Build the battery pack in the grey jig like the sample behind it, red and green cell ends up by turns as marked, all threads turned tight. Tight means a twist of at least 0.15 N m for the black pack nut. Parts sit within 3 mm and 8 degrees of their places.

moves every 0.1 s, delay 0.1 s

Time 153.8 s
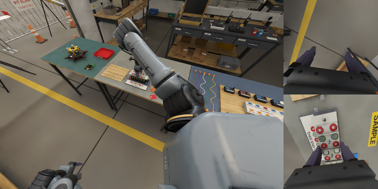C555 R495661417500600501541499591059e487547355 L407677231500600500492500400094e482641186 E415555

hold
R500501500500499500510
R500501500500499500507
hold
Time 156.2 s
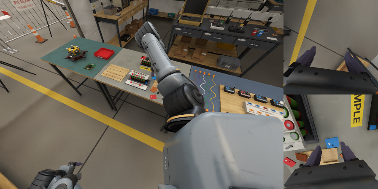C555 R532670427500600500537500593062e509556369 L407677231500600500492500400094e482641186 E415555

R504511501500500500500
R502505501
hold
hold
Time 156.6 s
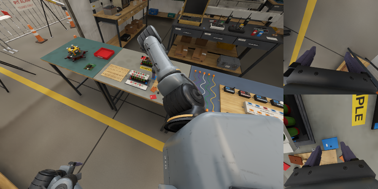C555 R534673427500600500537500593062e510558370 L407677231500600500492500400094e482641186 E415555

hold
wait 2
R499507500
R499514499
R500515499
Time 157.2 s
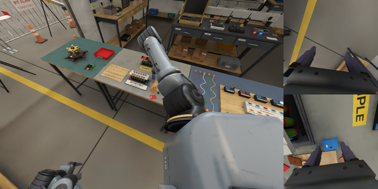C555 R533676427500600500537500593062e511560370 L407677231500600500492500400094e482641186 E415555

R500511500
R499506501
hold
hold
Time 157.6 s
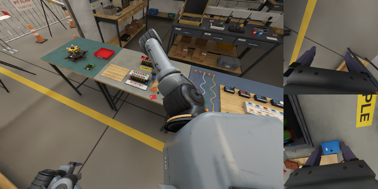C555 R533679427500600500537500593062e512562371 L407677231500600500492500400094e482641186 E415555

R501500499500500500460
R501500500500500500460
R500500500500500500460
hold
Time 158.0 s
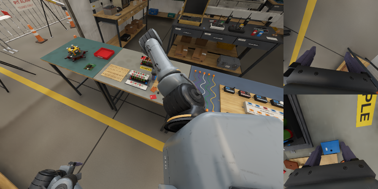C555 R533679427500600500537500593054e512562371 L407677231500600500492500400094e482641186 E415555

R500500500500500500460
R500500500500500500490
R500500500500500500490
R500500500500500500490
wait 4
R500488500
R499475499
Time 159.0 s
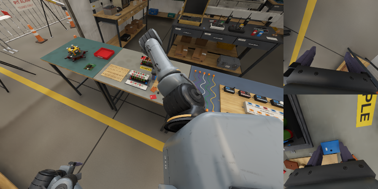C555 R533677427500600500537500593053e511561371 L407677231500600500492500400094e482641186 E415555

R494463497
R491456494
R486454489e480467484
R481457485499501500500
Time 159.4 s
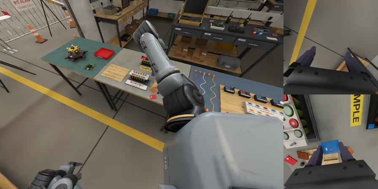C555 R529659424500600501537500593053e503548365 L407677231500600500492500400094e482641186 E415555

R475462481
R471470478500501499500
R468489475500502500500
R469507476499502500500
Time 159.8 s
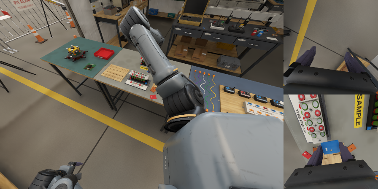C555 R517647415500600501540499592053e491538355 L407677231500600500492500400094e482641186 E415555

R479516483
R491517493
R497512498
R499506499
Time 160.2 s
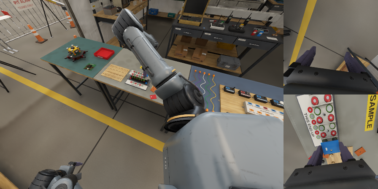C555 R511653410500600500540500592053e487540353 L407677231500600500492500400094e482641187 E415555

hold
hold
hold
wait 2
R500502501501501500500
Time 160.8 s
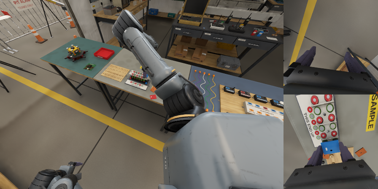C555 R511654410500600500540500592053e487540353 L407677231500600500492500400094e482641186 E415555

R500504501501501499500
R500505500
R499506500
R500509500
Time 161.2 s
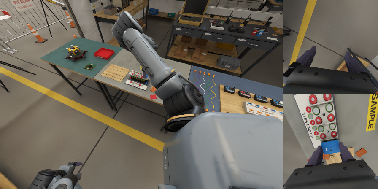C555 R511656410501600501541499591053e487542353 L407677231500600500492500400094e482641186 E415555

R500510500
R500506500
hold
hold
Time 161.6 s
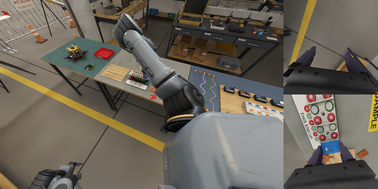C555 R511659410501600501541499591053e487543354 L407677231500600500492500400094e482641186 E415555

R500500500500500500510
R500500500500500500507
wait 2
R501498500
R504489502500498500500
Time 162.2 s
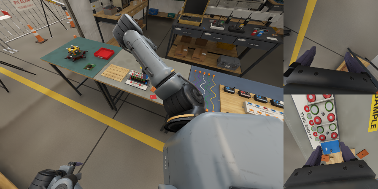C555 R511659410501600501541499591060e487543354 L407677231500600500492500400094e482641186 E415555

R510480506500496500500
R525486514500490500500e516497510
R540498521500485500500e526509521
R548508524499483500500
